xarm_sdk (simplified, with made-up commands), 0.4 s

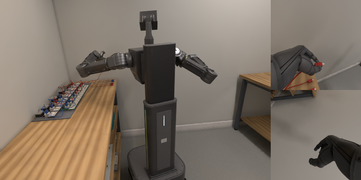R 345 -496 138, 51 -52 -68, 78 61 12, 17, tips 13 19 104, 13 60 105, 5 36 62, -8 34 55, -18 33 50. L 557 195 209, -21 -66 -72, -96 29 1, 2, tips 13 -28 104, 15 -47 106, 5 -37 53, -8 -35 47, -18 -35 43. Base. Camera -1012 463 526, 89 -29 -36, -33 -94 -6
right.set_servo_cartesian([344.6, -496.1, 137.7, 169.9, 46.4, 120.7])
right.set_gripper_position(175)
right.move_thumb(12.7, 19.1, 104.1)
right.move_index(13.1, 60.1, 105.4)
right.move_middle(5.2, 36.4, 61.8)
right.move_ring(-8.2, 34.1, 55.4)
right.move_little(-17.9, 32.6, 49.9)
left.set_servo_cartesian([556.9, 194.6, 209.5, 179.0, -43.7, -106.2])
left.set_gripper_position(24)
left.move_thumb(13.1, -27.5, 103.7)
left.move_index(14.7, -47.3, 105.6)
left.move_middle(5.5, -37.5, 52.7)
left.move_ring(-8.4, -34.9, 47.0)
left.move_little(-18.3, -35.1, 42.9)
base.move(0.0, 0.0, 0.0)

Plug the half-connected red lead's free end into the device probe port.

right.set_servo_cartesian([344.7, -496.0, 137.7, 170.0, 46.3, 120.7])
right.set_gripper_position(172)
right.move_thumb(12.7, 19.5, 104.1)
right.move_index(13.1, 59.9, 105.4)
right.move_middle(5.1, 36.5, 62.0)
right.move_ring(-8.2, 34.2, 55.4)
right.move_little(-17.4, 32.5, 49.3)
left.set_servo_cartesian([573.2, 184.0, 216.2, 179.7, -43.8, -104.8])
left.set_gripper_position(0)
left.move_thumb(13.9, -37.6, 100.3)
left.move_index(15.9, -35.8, 101.2)
left.move_middle(5.5, -37.5, 52.5)
left.move_ring(-8.8, -34.3, 47.5)
left.move_little(-18.0, -35.1, 42.8)
base.move(0.2, -0.1, 0.0)
